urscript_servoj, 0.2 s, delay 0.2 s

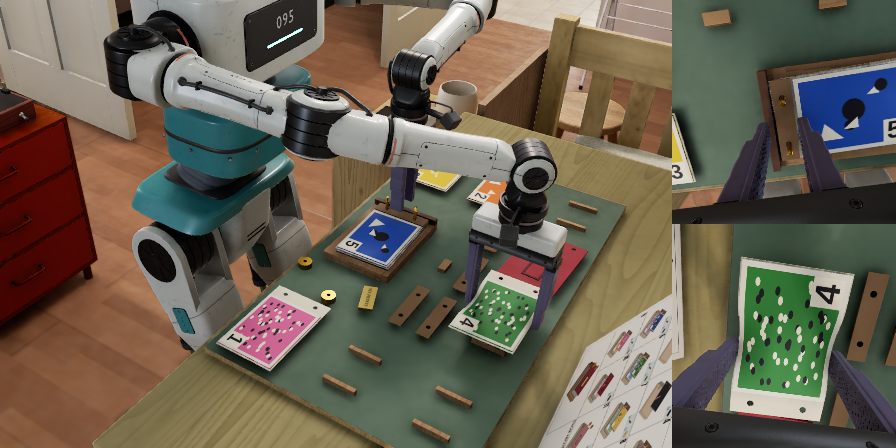R joints 87 0 -104 32 -80 80 -58, 623 -81 56, 0 0 -100, -100 1 0, 101. L joints 88 29 -98 118 -95 83 -91, 354 77 72, 0 0 -100, 0 -100 0, 31. Torso joints 377. Base. Camera 863 -970 844, -43 69 -58, 84 54 1
servoj([1.5225, -0.0039, -1.8137, 0.5573, -1.3884, 1.3995, -1.0097]) # right
rq_move(54) # right
servoj([1.5383, 0.5095, -1.7109, 2.0565, -1.6662, 1.4421, -1.5820]) # left
rq_move(193) # left
set_torso([0.377])
set_base([0.000, 0.000, 0.0000])

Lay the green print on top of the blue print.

servoj([1.6417, 0.1936, -1.8147, 1.1336, -1.4066, 1.3904, -0.6443]) # right
rq_move(56) # right
servoj([1.5759, 0.7138, -1.6769, 2.1823, -1.6279, 1.4859, -1.2767]) # left
rq_move(67) # left
set_base([0.000, 0.000, -0.0005])
